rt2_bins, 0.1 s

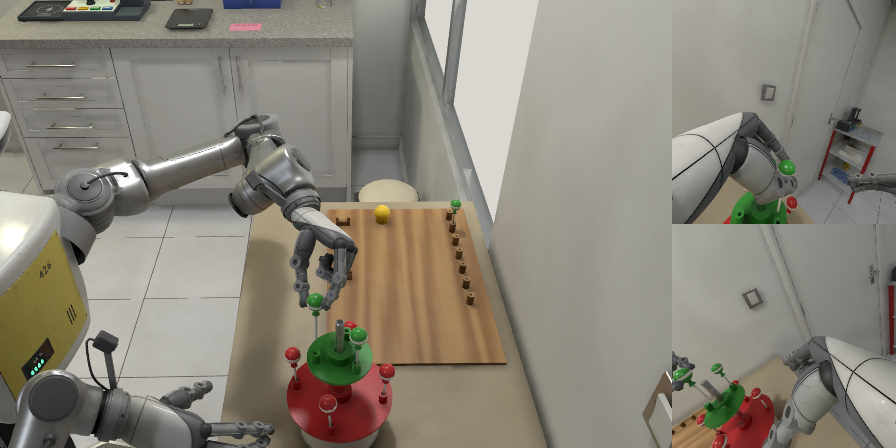R 509 -122 258, 43 73 -53, 85 -52 -2, 104, tips 9 -10 133, 25 112 135, 7 113 135, -11 113 131. L 592 40 327, -1 -78 -63, -95 20 -24, 10, tips 15 -32 134, 17 -68 135, 7 -48 68, -11 -47 60. Base. Camera 752 -586 986, -16 76 -62, 98 20 0

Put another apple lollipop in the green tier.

0 128 128 128 128 128 128 0 128 128 128 128 128 128 128 128 128 128 128 128 128 128 125 128 128 128 255 128 128 128 128 128 128 128 128 128 128 128 128 128 128 128
